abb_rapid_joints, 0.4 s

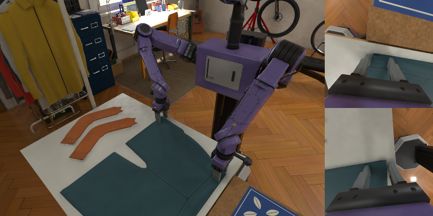R joints 133 47 29 130 -67 -62 -6, 378 -216 814, 1 0 -100, -100 2 -1, 51. L joints 135 9 10 102 -12 -41 -60, 503 221 815, 1 0 -100, 100 -1 1, 52. Torso joints 681. Base. Camera 1030 401 1567, -58 -54 -60, -65 76 -5
T_ROB_R: MoveAbsJ [133.1,47.0,29.3,130.4,-66.5,-62.2,-6.4], vmax, fine, tool0;
T_ROB_R: g_MoveTo 51.4;
T_ROB_L: MoveAbsJ [134.7,8.6,10.0,101.9,-12.4,-41.4,-60.0], vmax, fine, tool0;
T_ROB_L: g_MoveTo 52.2;
Set_torso [681.3];
Set_base [0.0,0.0,0.0];

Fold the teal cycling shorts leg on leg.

T_ROB_R: MoveAbsJ [132.7,46.7,29.4,130.0,-66.0,-62.2,-6.8], vmax, fine, tool0;
T_ROB_R: g_MoveTo 47.4;
T_ROB_L: MoveAbsJ [134.0,8.6,10.1,101.4,-12.2,-41.7,-60.0], vmax, fine, tool0;
T_ROB_L: g_MoveTo 47.2;
